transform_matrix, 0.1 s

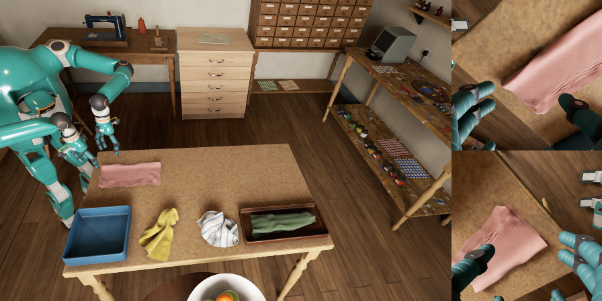R 488 -52 116, 10 14 -99, -100 0 -10, 75, tips 0 -46 145, 12 45 147, -12 45 147. L 493 53 114, 10 -15 -98, 99 1 10, 75, tips 0 47 145, 12 -45 147, -12 -45 147. Base. Camera 1377 -459 1000, -34 64 -69, 85 52 7
right matrix: 0.011 -0.995 0.098 0.488 -0.991 0.002 0.137 -0.052 -0.136 -0.099 -0.986 0.116; gripper: 0.075; thumb: 0.000 -0.046 0.145; index: 0.012 0.045 0.147; middle: -0.012 0.045 0.147
left matrix: 0.002 0.995 0.104 0.493 0.988 0.014 -0.151 0.053 -0.152 0.104 -0.983 0.114; gripper: 0.075; thumb: 0.000 0.047 0.145; index: 0.012 -0.045 0.147; middle: -0.012 -0.045 0.147
base: 0.000 0.000 0.000

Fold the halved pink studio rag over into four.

right matrix: 0.011 -0.995 0.099 0.488 -0.991 0.002 0.137 -0.052 -0.137 -0.099 -0.986 0.116
left matrix: 0.002 0.995 0.104 0.493 0.988 0.014 -0.151 0.053 -0.151 0.104 -0.983 0.114; gripper: 0.076; thumb: 0.000 0.046 0.145
base: 0.000 -0.025 0.047
